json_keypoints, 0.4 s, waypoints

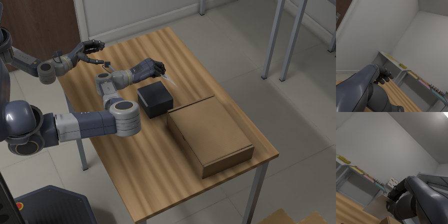R 632 15 192, 76 0 -65, 65 0 76, 0, tips 15 39 123, 23 51 125, 6 52 124, -10 43 56, -22 42 51. L 467 235 182, 91 -35 -21, -39 -89 -23, 70, tips 15 -4 125, 21 -89 126, 4 -89 126, -13 -89 122, -28 -91 108. Base. Camera 95 -1131 1380, 30 59 -75, 90 -44 0
{"right": {"points": [540.7, 15.2, 270.2, 625.4, 15.0, 184.7, 638.4, 14.9, 199.9], "thumb": [15.0, 39.4, 123.2], "index": [22.9, 50.6, 124.9], "middle": [5.8, 51.9, 124.0], "ring": [-10.1, 43.3, 55.8], "little": [-21.9, 41.9, 50.7]}, "left": {"points": [357.2, 277.4, 207.8, 449.0, 195.5, 171.9, 484.5, 275.4, 192.6], "thumb": [15.3, -3.9, 124.6], "index": [21.4, -88.7, 125.7], "middle": [3.8, -88.8, 125.6], "ring": [-13.0, -89.2, 121.6], "little": [-27.6, -91.3, 108.2]}, "base": [0.0, 0.0, 0.000]}

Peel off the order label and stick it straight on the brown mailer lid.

{"right": {"points": [615.1, 4.6, 277.3, 697.3, 4.9, 189.4, 710.8, 4.9, 204.2], "thumb": [16.0, 46.3, 121.0], "index": [21.9, 46.3, 123.2], "middle": [5.4, 49.6, 122.2], "ring": [-10.2, 43.6, 55.6], "little": [-21.5, 41.9, 50.6]}, "left": {"points": [357.2, 277.5, 208.0, 449.0, 195.6, 172.0, 484.4, 275.4, 192.8], "thumb": [15.4, -4.7, 124.6], "index": [21.4, -88.9, 125.7], "middle": [3.9, -88.8, 125.6], "ring": [-12.9, -89.4, 121.6], "little": [-27.5, -90.9, 108.2]}}
